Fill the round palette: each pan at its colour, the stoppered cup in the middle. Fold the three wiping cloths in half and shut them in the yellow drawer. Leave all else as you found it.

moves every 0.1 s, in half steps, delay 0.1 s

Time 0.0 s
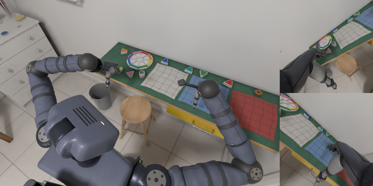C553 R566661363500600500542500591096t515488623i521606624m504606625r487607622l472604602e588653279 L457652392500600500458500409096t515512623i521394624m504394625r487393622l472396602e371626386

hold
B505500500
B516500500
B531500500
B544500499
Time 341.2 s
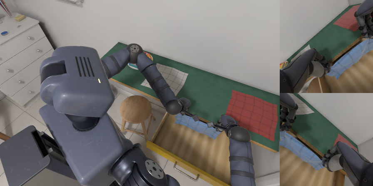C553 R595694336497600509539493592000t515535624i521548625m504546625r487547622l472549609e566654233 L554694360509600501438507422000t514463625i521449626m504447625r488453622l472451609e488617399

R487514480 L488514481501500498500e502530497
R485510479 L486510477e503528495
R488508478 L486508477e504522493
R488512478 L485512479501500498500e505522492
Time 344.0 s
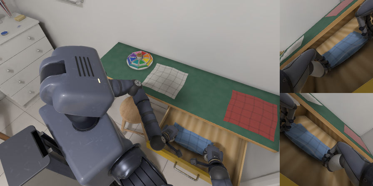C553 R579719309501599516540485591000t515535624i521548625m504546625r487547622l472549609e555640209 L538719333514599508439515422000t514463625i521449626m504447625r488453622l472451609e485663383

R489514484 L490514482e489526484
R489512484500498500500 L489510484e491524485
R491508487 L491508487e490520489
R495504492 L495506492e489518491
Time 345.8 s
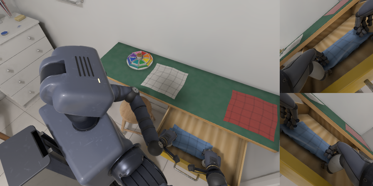C553 R576723304501599517539484591024t515527625i521566626m504566625r488566622l472567609e554638207 L536723329514599508439515422023t515472624i521434625m504434626r488434622l472433609e481672378

R498498499 L498498499
R498496499 L498496499e492510497
R498496499 L498494499e489516495
R498496499 L498496499e489516495
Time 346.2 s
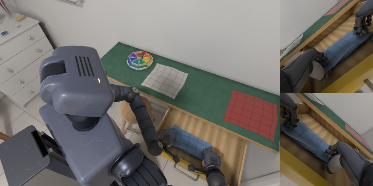C553 R576723304501599517539484591024t515528624i521566626m504566625r488567622l472569609e554638207 L536723328514599508439515422024t515472624i521434625m504433626r487433622l472431609e480673378

Le492514495
R498498499 L500498500
Le495506497
hold
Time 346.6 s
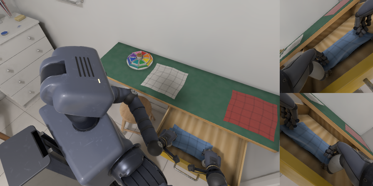C553 R576722304501599517539484591024t515528624i521566626m504566625r488567622l472569609e554637207 L535722328514599508439515422024t515472624i521434625m504433626r487433622l472431609e478676377

hold
hold
R502490501 L500492500
R502478501 L499480502e496506500
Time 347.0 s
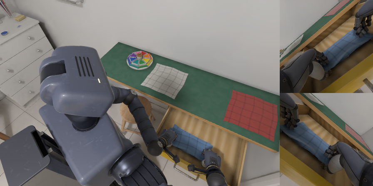C553 R576722304501599517539484591024t515528624i521566626m504566625r488567622l472569609e554637207 L535722328514599508439515422024t515472624i521434625m504433626r487433622l472431609e478676377

R501464503497502501500 L501464503499500502500e490512496
R500456504 L502456504e490512496
R506450509497500501500 L506450509497500501500e494506498
R509452513 L508452514e502494508
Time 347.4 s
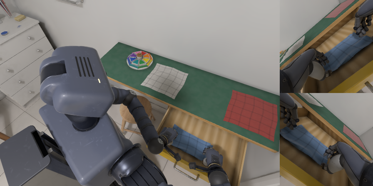C553 R576715305500599516540485591024t515528624i521566626m504566625r488567622l472569609e555631207 L536715329514599507439514422024t515472624i521434625m504433626r487433622l472431609e476678377

R512454519497500501500 L510454521498500503500e520468524
R513456525496500502500 L514456523498500503500e527454532
R515456528 L517456525496500502500e523454531
R516456527496500502500 L516458527e517458530
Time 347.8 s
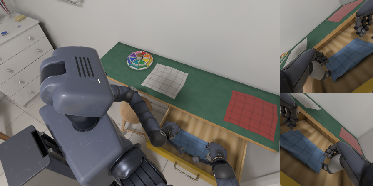C553 R578705308499599513540488591024t515528624i521566626m504566625r488567622l472569609e556629207 L538705332512599506439512422024t515472624i521434625m504433626r487433622l472431609e479673381

R516458527496500502500 L516458527496500502500e513462527
R516458527497500501500 L516458527e512460526
R513462525497500501500 L514462526498500503500e513454527
R512464522496498502500 L512466522498500503500e514452526
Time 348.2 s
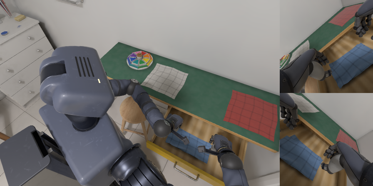C553 R581697313498599511540490591024t515528624i521566626m504566625r488567622l472569609e557634210 L541697337511599503438509422024t515472624i521434625m504433626r487433622l472431609e483664387

R508474517 L511474516e510462521
R507482511 L507482511e506474513
Le502486508
hold
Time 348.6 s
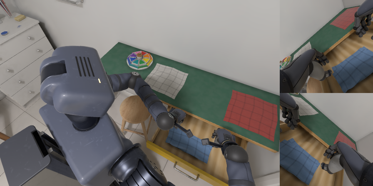C553 R584690318497600509539493592024t515528624i521566626m504566625r488567622l472569609e559639213 L544690342509600502438507422024t515472624i521434625m504433626r487433622l472431609e485656391

hold
L498508499499500502500e500498504
L497518501e498498506
L496532500496500502500e493508503
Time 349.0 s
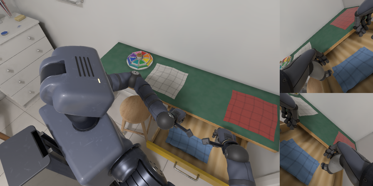C553 R584690318497600509539493592024t515528624i521566626m504566625r488567622l472569609e559639213 L544690342509600502438507422024t515472624i521434625m504433626r487433622l472431609e485655391

L492542497e489516502
L490548496496500502500
L492550497495500504500
L492550497495500504500
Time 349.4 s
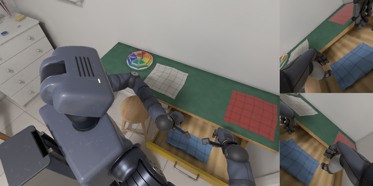C553 R584690318497600509539493592024t515528624i521566626m504566625r488567622l472569609e559639213 L542699341507600499438504422024t515472624i521434625m504433626r487433622l472431609e483658392

L492550497496500502500
L491550499496500502500e492510502
L489550498496500502500e495504504
L492544497496500502500
